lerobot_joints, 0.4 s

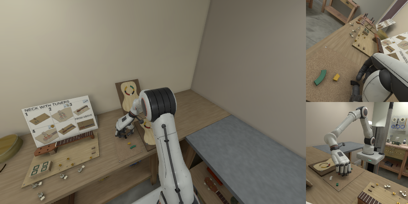R joints 5 30 101 26 68 -136, 594 85 17, 0 0 -100, 9 100 0, 7, tips 25 46 154, 25 87 157, 9 62 105, -14 57 94, -30 56 85. Torso joints 522. Base. Camera 21 119 726, 74 -35 -58, -43 -90 0
{"j1.pos": 5.2, "j2.pos": 29.9, "j3.pos": 101.3, "j4.pos": 26.1, "j5.pos": 68.4, "j6.pos": -136.3, "grip.pos": 5, "thumb_x.pos": 24.6, "thumb_y.pos": 46.4, "thumb_z.pos": 154.2, "index_x.pos": 25.3, "index_y.pos": 86.7, "index_z.pos": 157.0, "middle_x.pos": 9.3, "middle_y.pos": 61.7, "middle_z.pos": 105.2, "ring_x.pos": -13.9, "ring_y.pos": 57.4, "ring_z.pos": 93.7, "little_x.pos": -30.0, "little_y.pos": 55.6, "little_z.pos": 84.6, "t1.pos": 522.1, "forward.pos": 0.0, "left.pos": 0.0, "turn_left.pos": 0.0}

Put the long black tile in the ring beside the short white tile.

{"j1.pos": 4.7, "j2.pos": 30.8, "j3.pos": 101.4, "j4.pos": 28.0, "j5.pos": 66.1, "j6.pos": -135.0, "grip.pos": 1, "thumb_x.pos": 24.7, "thumb_y.pos": 50.4, "thumb_z.pos": 155.2, "index_x.pos": 26.2, "index_y.pos": 81.7, "index_z.pos": 157.0, "middle_x.pos": 9.2, "middle_y.pos": 61.7, "middle_z.pos": 105.4, "ring_x.pos": -13.9, "ring_y.pos": 57.4, "ring_z.pos": 93.8, "little_x.pos": -30.2, "little_y.pos": 55.3, "little_z.pos": 84.0, "t1.pos": 522.1, "forward.pos": 0.0, "left.pos": 0.1, "turn_left.pos": 0.0}
